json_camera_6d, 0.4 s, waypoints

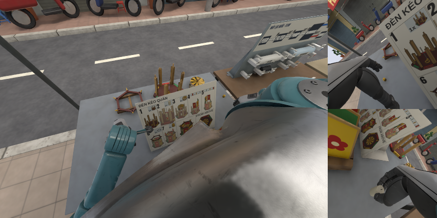R 465 4 662, 19 57 80, -88 -27 40, 18, tips 15 29 124, 24 63 125, 5 61 126. L -168 115 508, 0 55 83, 62 65 -44, 96, tips 15 12 123, 21 -106 124, 4 -106 125. Base. Head -38 56. Camera 645, 0 -55 -83
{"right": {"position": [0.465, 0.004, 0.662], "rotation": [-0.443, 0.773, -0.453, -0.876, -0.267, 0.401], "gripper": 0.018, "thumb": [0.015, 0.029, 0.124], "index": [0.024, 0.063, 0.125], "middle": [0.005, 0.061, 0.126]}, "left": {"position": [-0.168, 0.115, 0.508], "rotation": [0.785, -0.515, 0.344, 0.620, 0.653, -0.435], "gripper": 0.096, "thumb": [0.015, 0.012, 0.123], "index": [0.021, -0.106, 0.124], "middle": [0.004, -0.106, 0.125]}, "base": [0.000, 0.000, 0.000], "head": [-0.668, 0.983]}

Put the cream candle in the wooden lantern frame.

{"right": {"position": [0.454, -0.010, 0.658], "rotation": [-0.428, 0.779, -0.458, -0.884, -0.255, 0.393], "gripper": 0.003, "thumb": [0.018, 0.053, 0.116], "index": [0.022, 0.050, 0.121], "middle": [0.005, 0.048, 0.120]}, "left": {"position": [-0.168, 0.115, 0.508], "rotation": [0.785, -0.515, 0.344, 0.619, 0.653, -0.435], "gripper": 0.096, "thumb": [0.015, 0.012, 0.123], "index": [0.021, -0.106, 0.124], "middle": [0.004, -0.106, 0.125]}, "base": [0.000, 0.000, 0.000], "head": [-0.668, 0.983]}
